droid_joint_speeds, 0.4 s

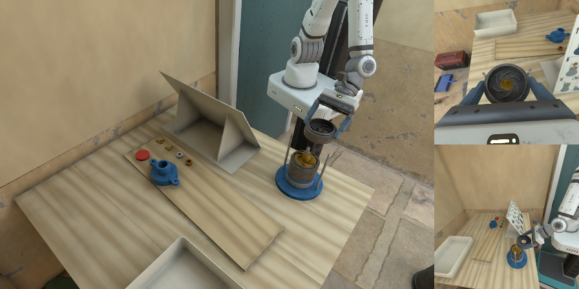R joints -67 14 134 -91 38 -45, 364 367 225, 74 15 -66, 20 -98 0, 96. Torso joints 574. Base. Camera 1021 757 778, -41 -62 -67, -84 55 0

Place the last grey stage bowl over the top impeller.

[0.20, 0.23, -0.16, -0.29, -0.08, 0.15, 0.22, 0.000, 0.000, 0.000, 0.000]
